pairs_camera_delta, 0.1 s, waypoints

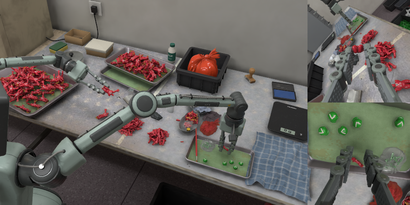R 290 183 1254, -3 75 66, -91 -29 29, 23. L -219 -63 1348, 83 53 -19, -56 80 -21, 20. Camera 979, 1 -77 -64

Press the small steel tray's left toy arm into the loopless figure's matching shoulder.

R: position x=-8 y=-9 z=-5 rotation rx=-6.6 ry=-6.1 rz=-8.9 grip=-12 | L: position x=+0 y=+0 z=+1 grip=-20
